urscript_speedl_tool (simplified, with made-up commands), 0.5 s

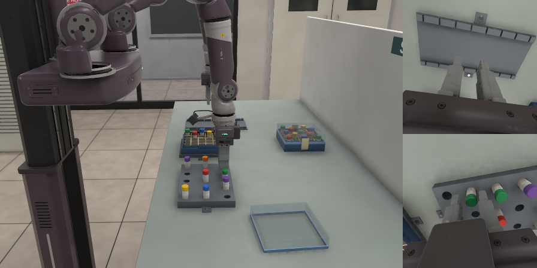R 59 455 960, 0 100 0, 1 0 -100, 29. L 42 404 1452, -1 100 0, 100 1 0, 26. Base. Camera 510, -1 35 93, 100 1 0

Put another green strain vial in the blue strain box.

right: speedl(in_tool([0.003, 0.007, 0.001, 0.00, 0.00, 0.00]), a=5)
right: rq_move(254)
left: speedl(in_tool([0.000, 0.000, 0.000, 0.00, 0.00, 0.00]), a=5)
left: rq_move(184)
set_base([0.000, 0.000, 0.000])
